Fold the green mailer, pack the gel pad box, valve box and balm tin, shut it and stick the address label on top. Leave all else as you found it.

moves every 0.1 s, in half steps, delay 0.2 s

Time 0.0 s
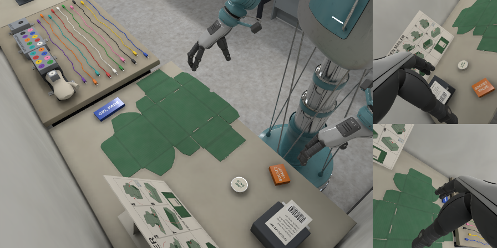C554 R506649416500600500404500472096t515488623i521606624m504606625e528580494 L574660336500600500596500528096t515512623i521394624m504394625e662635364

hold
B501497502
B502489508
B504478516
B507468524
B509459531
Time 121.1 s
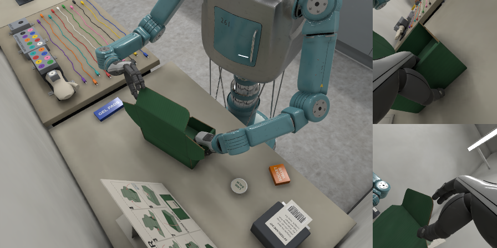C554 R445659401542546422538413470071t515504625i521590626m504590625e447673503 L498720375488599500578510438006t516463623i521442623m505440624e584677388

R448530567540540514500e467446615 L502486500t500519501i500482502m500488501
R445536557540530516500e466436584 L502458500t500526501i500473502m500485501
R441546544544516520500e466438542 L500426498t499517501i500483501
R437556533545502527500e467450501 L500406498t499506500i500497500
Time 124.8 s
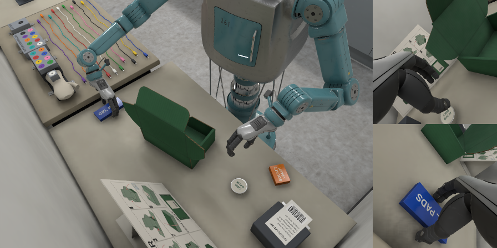C554 R399720434484598486566500425078t515501624i521593626m504593625e434658507 L525689359473595486584531544048t515485624i521421625m504422625e616682406

Rt500502500i500498500m500497500
Rt500505500i500496500m500495500
hold
Rt500504500i500495500m500495500
Rt500504500i500495500m500495500 L500500500
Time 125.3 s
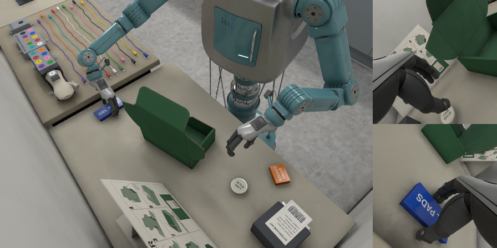C554 R399720434484598486566500424072t515503624i521592625m504589625e434658507 L525689359473595486584531544048t515485624i521421625m504422625e616682406

Rt500504500i500495500m500495500
Rt500504500i500494500m500495500
Rt500504500i500494500m500495500
Rt500504500i500494500m500495500
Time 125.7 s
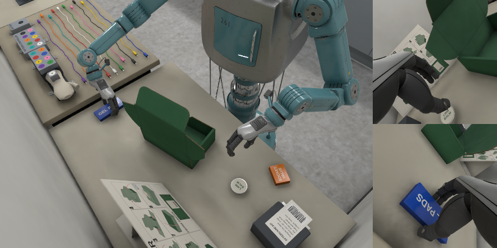C554 R399720434484598486566500424063t515508624i521589625m504584625e434658507 L525689359473595486584531544048t515485624i521421625m504422625e616682406

Rt500504500i500494500m500495500
Rt500499500i500494500m500499500
hold
Ri501495501
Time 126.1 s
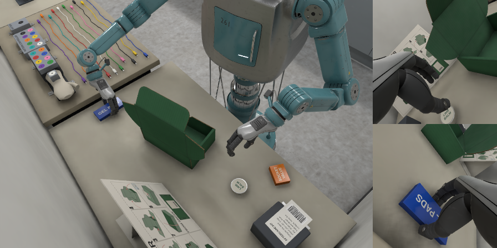C554 R399720434484598486566500424056t515511625i521584625m504579626e434658507 L525689359473595486584531544048t515485624i521421625m504422625e616682406

Ri501495501
Ri500495500
hold
Ri500494500
Rt500502500i500499500m500499500
Rt500507500i500497500m500498500
Rt500511499i500494499m500496499
R500498500t501511499i500493499
R500468500t501511499i500491499m500494499
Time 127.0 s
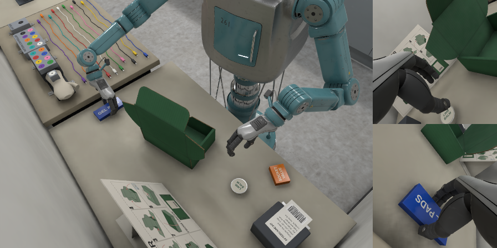C554 R399720434484598486566500424053t515511625i521579626m504579626e434658507 L525689359473595486584531544048t515485624i521421625m504422625e616682406

R498432500
R498410500t500511499e478466525
R502408500500498500500
R510414497500496500500
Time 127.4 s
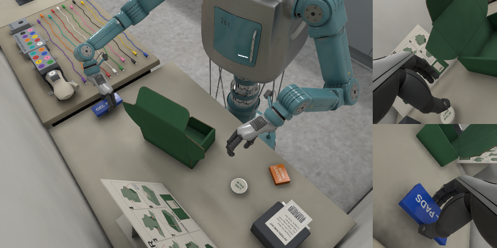C554 R398713434484598487565500424051t516512624i521578625m504578625e432656510 L525689359473595486584531544048t515485624i521421625m504422625e616682406

R521422495500494500500
R548442493500494500500
R574462488500494500500
R599482484500494498500
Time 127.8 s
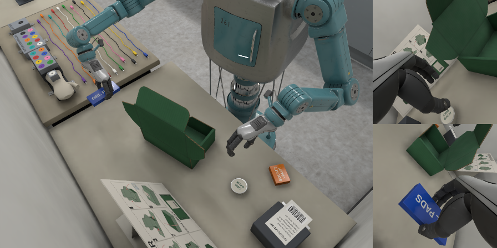C554 R402693433484598486568501426051t515512624i521577626m504577625e429650514 L525689359473595486584531544048t515485624i521421625m504422625e616682406

R614494480500494498500
R619500475500492500500
R616500466498492500500
R610502453498492498500
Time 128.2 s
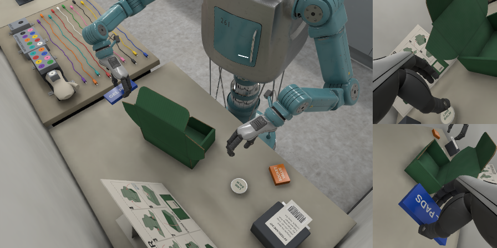C554 R420690430484598486570501429051t515512624i521577626m504577625e430652518 L525689359473595486584531544048t515485624i521421625m504422625e616682406

R602504440500492498500e510518443
R594506425500490498500
R587508416500490500500
R585508413500492500500
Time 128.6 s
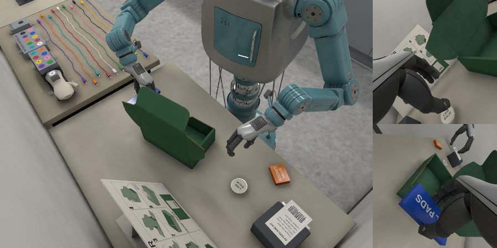C554 R446691419485598485575501434051t515511624i521577626m504577625e432656511 L525689359473595486584531544048t515485624i521421625m504422625e616682406

R586508411498492500500
R586512411498492500500
R580516419
R550510449
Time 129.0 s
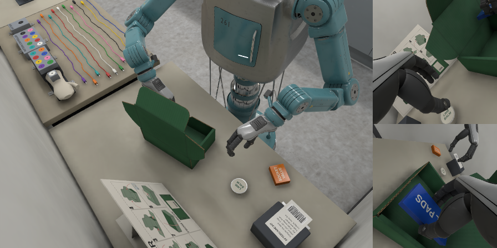C554 R465693400487598484579501439051t515512624i521577626m504577625e438659491 L525689359473595486584531544048t515485624i521421625m504422625e616682406

hold
hold
hold
R500500500500498500500
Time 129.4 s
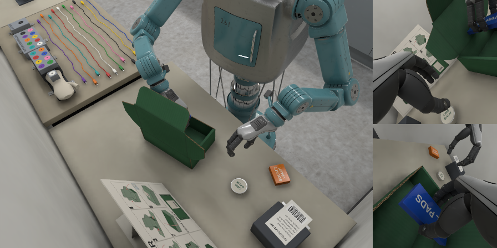C554 R473695391487598484580501440051t515512624i521577626m504577625e445660479 L525689359473595486584531544048t515485624i521421625m504422625e616682406

hold
R502522500
R502562500
R502592500
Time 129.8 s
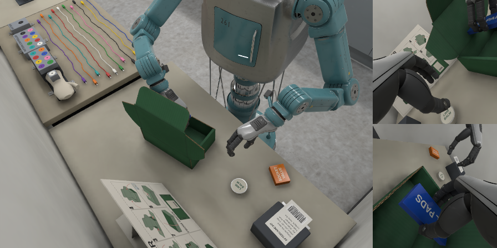C554 R473695391487598483580501440051t515512624i521577626m504577625e445660479 L525689359473595486584531544048t515485624i521421625m504422625e616682406

R502598500
R500582500
R500558500
R500534502
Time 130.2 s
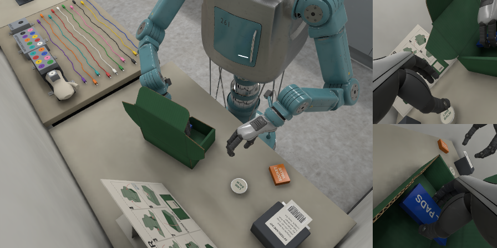C554 R474713391487598484580501440051t515512624i521577626m504577625e449666481 L525689359473595486584531544048t515485624i521421625m504422625e616682406

R500514502
hold
R500502500
hold
Rt500506500i500496500m500498500 L525502494503508492500t500506500i500494500m500494500
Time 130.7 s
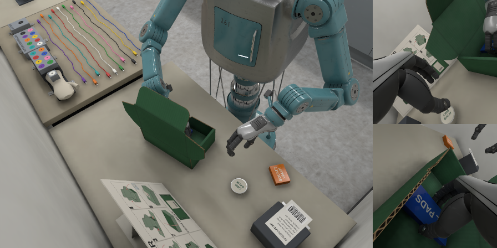C554 R474719391487598483580500440051t515511624i521577625m504577625e451668482 L525689359473595486584531544048t515485624i521421625m504422625e616682406

Rt500501500i500499500m500499500 L571504482507522477500t500511500i500489500m500488500
R500500500t500499500i500501500m500501500 L605506473511530467500t500511500i500490500e574426450
R500498500t500499500i500502500m500502500 L615508472513534466500i500494500e568426459
R500480500t500499500i500503500m500503500 L611520476510528471500e557442484
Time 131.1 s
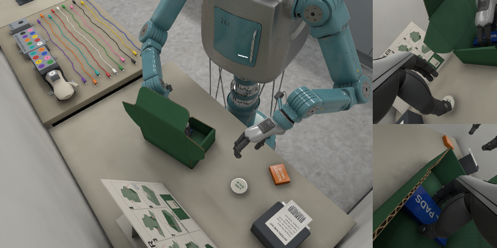C554 R474719391487598483580500440053t515510624i521578626m504578626e451668482 L535690357482598491591520536063t515492624i521413626m504414625e622677402

R500450500t500498500i500503500m500503500 L604542477507520481500e547466511
R500420500t500494500i500509500m500508500 L579544483504510488500
R500404502t500496500i500508500 L538526491
R493402509498506498500t500498500
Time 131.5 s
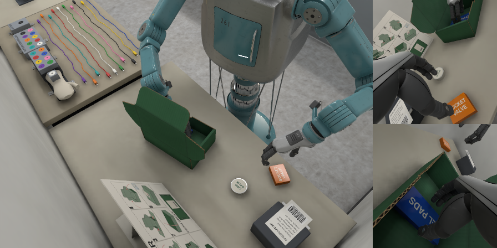C554 R474714391487598483580501440057t515509624i521580626m504581626e450667481 L557694352498600499598502520071t515497624i521410626m504410625e635665399

R481416521497516495500t500501500
R466440540495530491500
R452464556492542489500
R439484570490552486500
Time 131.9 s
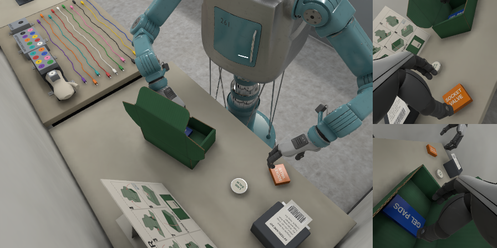C554 R472695393487598483577499436068t515505624i521588626m504587626e444662483 L561698351500600500598500519071t515497624i521410626m504410625e637665400

R432494579488558484500
R431498583486562484500
R431500583488562484500
R431500583488562484500
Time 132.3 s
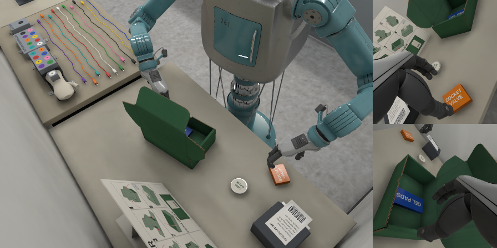C554 R458690409490597479543485411067t515506624i521588626m504587626e439665504 L561698351500600500598500519071t515497624i521410626m504410625e637665400

R431500583488562484500
R431498583488562484500
R432498581488562484500
R446500563490548488500
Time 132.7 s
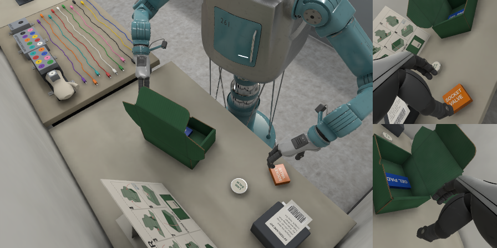C554 R443689427491596474497474404067t515506624i521588626m504587626e441665530 L561698351500600500598500519071t515497624i521410626m504410625e637665400

R473502531495524495500
R493502507
hold
hold
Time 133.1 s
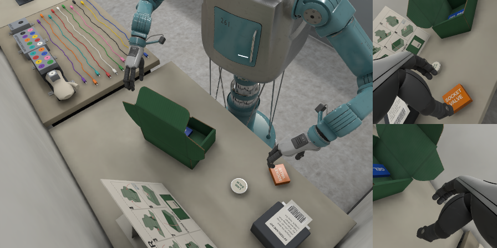C554 R434689437490595471469469410067t515506624i521588626m504587626e445664545 L561698351500600500598500519071t515497624i521410626m504410625e637665400

hold
L502534500
L502570498
L502584500
L502580500
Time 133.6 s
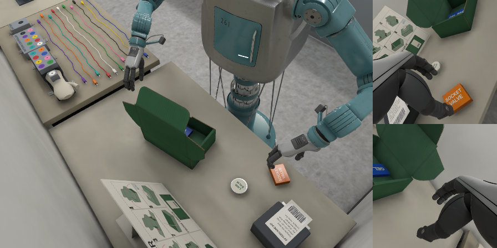C554 R434689437490595471469469410067t515506624i521588626m504587626e445664545 L561700351500600500598500519071t515497624i521410626m504410625e636665401

L500568500
L500552500
L500528500
hold
